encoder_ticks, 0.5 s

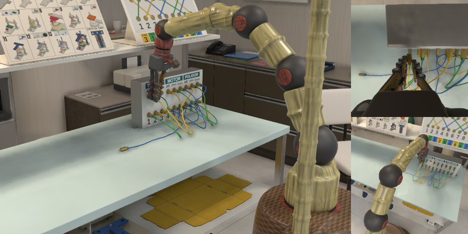R joints 7 24 16 64 2 65 -6, 763 -78 966, 19 0 -98, -2 -100 -1, 13. Torso joints 26. Base. Camera -499 1280 1467, 62 -73 -30, -76 -65 0
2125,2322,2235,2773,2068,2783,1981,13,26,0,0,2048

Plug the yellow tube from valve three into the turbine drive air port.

2122,2346,2220,2742,2062,2806,1988,0,26,0,0,2048
